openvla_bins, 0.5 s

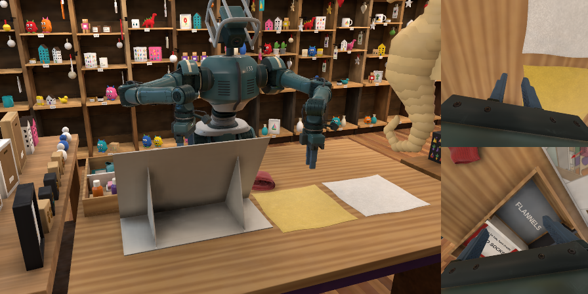R -120 23 1243, 1 94 33, -19 33 -92, 110. L 329 60 1285, 0 94 33, 8 33 -94, 30. Base. Camera 560, -1 -94 -33

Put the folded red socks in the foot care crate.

128 128 128 128 128 128 255 145 132 127 128 90 115 70 128 128 128
